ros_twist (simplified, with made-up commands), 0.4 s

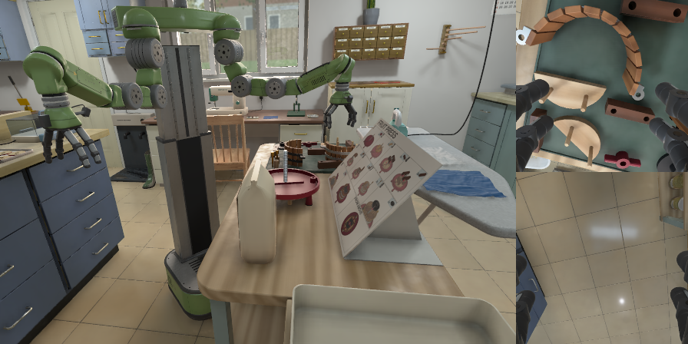R 393 -546 217, 0 0 -100, 84 55 0, 126, tips 18 -74 147, 18 74 147, -18 74 147, -18 -74 147. L 531 486 178, 0 0 -100, -46 -89 0, 92, tips 18 54 147, 18 -54 147, -18 -54 147, -18 54 147. Base. Camera 1333 -580 462, -75 55 -37, 60 80 -3

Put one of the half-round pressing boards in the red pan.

right_twist: {linear: {x: 0.001, y: -0.001, z: -0.001}, angular: {x: 0.00, y: 0.00, z: 0.00}}
right_gripper: {position: 0.126}
right_thumb: {thumb_x: 0.000, thumb_y: 0.000, thumb_z: 0.000}
right_index: {index_x: 0.000, index_y: 0.000, index_z: 0.000}
right_middle: {middle_x: 0.000, middle_y: 0.000, middle_z: 0.000}
right_ring: {ring_x: 0.000, ring_y: 0.000, ring_z: 0.000}
left_twist: {linear: {x: -0.022, y: 0.061, z: -0.044}, angular: {x: 0.00, y: 0.00, z: -0.15}}
left_gripper: {position: 0.092}
left_thumb: {thumb_x: 0.000, thumb_y: 0.000, thumb_z: 0.000}
left_index: {index_x: 0.000, index_y: 0.000, index_z: 0.000}
left_middle: {middle_x: 0.000, middle_y: 0.000, middle_z: 0.000}
left_ring: {ring_x: 0.000, ring_y: 0.000, ring_z: 0.000}
cmd_vel: {linear: {x: 0.000, y: 0.000}, angular: {z: 0.000}}
